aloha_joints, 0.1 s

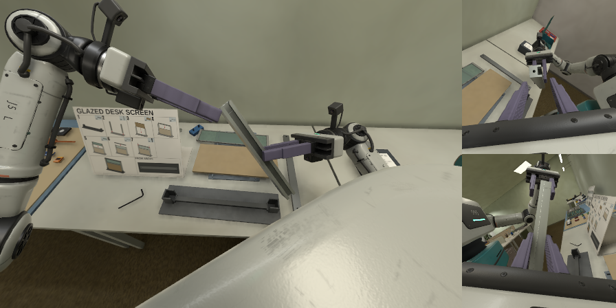R joints -23 36 31 118 -46 83 -37, 314 -221 298, 21 98 4, 80 -15 -59, 27. L joints 68 6 -41 81 -72 91 -6, 393 -125 393, -43 -77 -47, -81 10 58, 50. Torso joints 400. Base. Head -28 50. Camera 138 -36 584, 57 -30 -77, -47 -88 0
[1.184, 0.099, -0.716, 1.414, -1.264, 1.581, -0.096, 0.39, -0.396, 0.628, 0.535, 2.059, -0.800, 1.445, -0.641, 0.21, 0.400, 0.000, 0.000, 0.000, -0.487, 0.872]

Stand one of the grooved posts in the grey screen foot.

[1.195, 0.072, -0.722, 1.381, -1.261, 1.582, -0.116, 0.39, -0.385, 0.626, 0.519, 2.067, -0.792, 1.446, -0.640, 0.00, 0.400, 0.000, 0.000, 0.000, -0.486, 0.872]
